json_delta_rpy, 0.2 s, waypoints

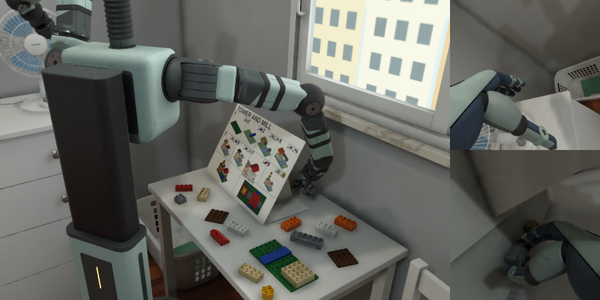R 484 -412 16, 34 -21 -91, 55 84 1, 33, tips 13 16 104, 20 62 106, 5 62 105, -8 34 55. L 276 427 467, 0 0 -100, -100 0 0, 81, tips 13 10 103, 18 -89 104, 3 -90 105, -11 -90 102. Base. Camera -792 -671 792, 82 38 -43, 41 -91 -1

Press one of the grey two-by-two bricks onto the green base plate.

{"right": {"position": {"x": 0.1, "y": -0.4, "z": -0.1}, "grip": 0.18, "thumb": {"thumb_x": 0.0, "thumb_y": 4.0, "thumb_z": 0.0}, "index": {"index_x": 0.0, "index_y": -6.0, "index_z": 0.0}, "middle": {"middle_x": 0.0, "middle_y": -5.0, "middle_z": 0.0}, "ring": {"ring_x": 0.0, "ring_y": 0.0, "ring_z": -0.1}}, "left": {"position": {"x": -0.1, "y": 0.2, "z": -0.1}}, "base": {"forward": -0.1, "left": -0.1, "turn_left": 0.0}}
